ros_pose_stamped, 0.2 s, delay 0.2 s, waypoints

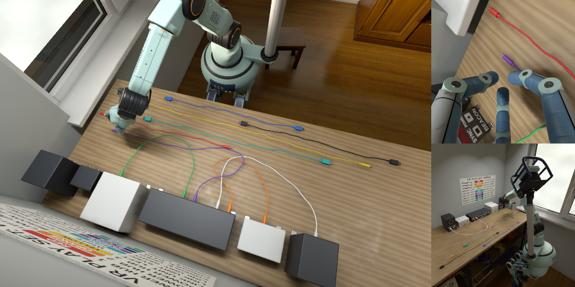R 505 -292 880, 3 -62 -78, -4 78 -62, 16, tips 0 -16 146, 14 8 146, -14 8 146. Base. Camera 797 269 1649, -38 -18 -91, -31 95 -6
pose: {position: {x: 0.5045, y: -0.2921, z: 0.8800}, orientation: {x: -0.025, y: 0.944, z: -0.330, w: 0.007}}
gripper: {position: 0.0161}
thumb: {thumb_x: 0.0000, thumb_y: -0.0159, thumb_z: 0.1464}
index: {index_x: 0.0140, index_y: 0.0082, index_z: 0.1460}
middle: {middle_x: -0.0141, middle_y: 0.0078, middle_z: 0.1461}
base: {forward: 0.0000, left: 0.0000, turn_left: 0.000}

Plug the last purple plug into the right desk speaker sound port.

pose: {position: {x: 0.5043, y: -0.2920, z: 0.8733}, orientation: {x: -0.030, y: 0.944, z: -0.327, w: 0.012}}
gripper: {position: 0.0159}
thumb: {thumb_x: 0.0000, thumb_y: -0.0155, thumb_z: 0.1471}
index: {index_x: 0.0141, index_y: 0.0082, index_z: 0.1466}
middle: {middle_x: -0.0143, middle_y: 0.0076, middle_z: 0.1465}
